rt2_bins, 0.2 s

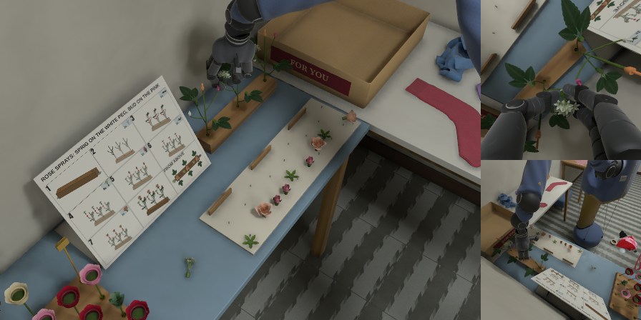R 395 -1076 189, 10 -23 -97, 95 -26 16, 4, tips 0 -14 176, 15 12 178, -15 12 178. Base. Camera 730 -60 1183, -22 -58 -78, -94 35 0

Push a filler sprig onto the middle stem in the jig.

0 128 128 128 128 128 128 237 128 127 128 128 129 128 128 129 128 128 128 128
